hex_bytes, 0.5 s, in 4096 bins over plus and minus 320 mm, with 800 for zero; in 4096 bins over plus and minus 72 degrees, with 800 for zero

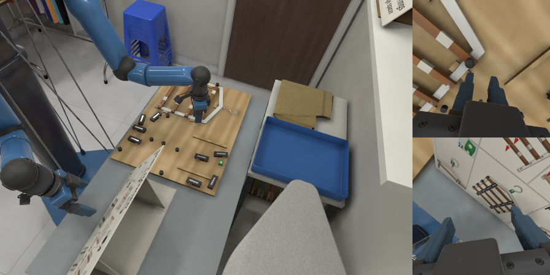R -303 784 357, 40 90 16, 49 -6 -87, 94. L 34 852 780, 0 100 0, 21 0 -98, 26. Base. Camera 920, 7 78 62, 100 -8 0

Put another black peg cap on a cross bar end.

8008008008008008000005FAA5A81A8028038D2B93800800800
